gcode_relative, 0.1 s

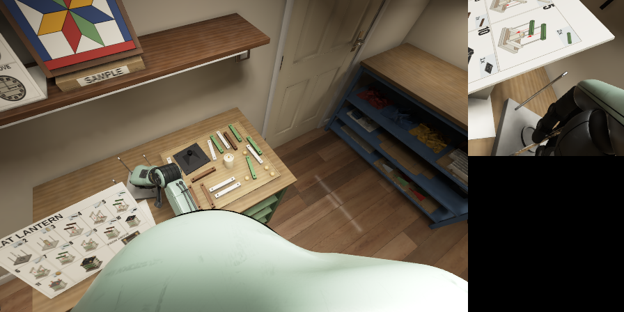R 566 208 118, 27 4 -96, 50 85 18, 0, tips 18 48 146, 32 67 150, 6 64 150, -14 50 69. Base. Camera 97 -23 898, 52 -18 -83, -33 -95 0

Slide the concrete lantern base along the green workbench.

G91 G1 X0.0 Y0.0 Z0.0 A0.0 B0.0 C0.0 S18.7
M100 (thumb) -0.2 -8.8 0.2
M100 (index) 0.0 7.1 0.0
M100 (middle) 0.0 9.5 0.5
M100 (ring) 0.1 -0.7 3.7
